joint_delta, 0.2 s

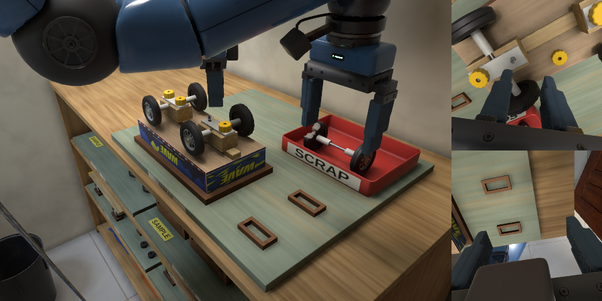R joints 15 25 82 0 -107 -17, 564 -346 1016, 0 0 -100, 4 -100 0, 94. L joints -30 31 64 0 -96 -7, 548 -53 976, 0 1 -100, 60 80 1, 36. Torso joints 831. Base. Camera 190 -615 1248, 48 71 -52, 82 -57 -3

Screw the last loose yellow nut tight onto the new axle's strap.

L524492513499496724500 B500500500
